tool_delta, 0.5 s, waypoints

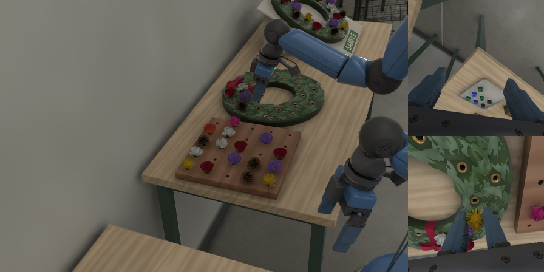R 117 799 1322, -23 97 9, -35 0 -94, 28. L 209 731 682, -30 95 -2, 8 0 -100, 94. Base. Camera 1618, -4 58 81, 100 7 0

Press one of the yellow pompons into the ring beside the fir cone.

R507500530500500500489 L500500500 B500500500
